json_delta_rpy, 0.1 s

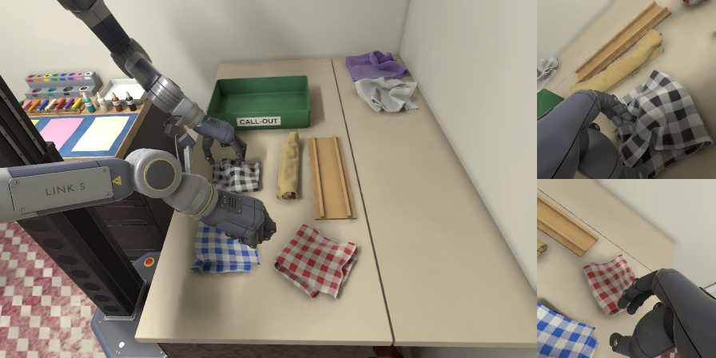R 512 -251 127, -1 10 -99, 100 6 -1, 32, tips 15 23 125, 24 70 126, 6 70 125, -10 41 66, -22 40 59. L 412 72 37, 2 0 -100, -100 -2 -2, 62, tips 15 -8 124, 24 -85 126, 6 -85 125, -10 -40 66, -22 -39 59. Base. Camera 602 -631 641, -8 71 -70, 100 4 -7

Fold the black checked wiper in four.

{"right": {"grip": 0.33}, "left": {"position": {"x": 0.9, "y": 2.0, "z": 3.1}, "rotation": {"roll": 0.0, "pitch": 0.0, "yaw": -0.5}}}
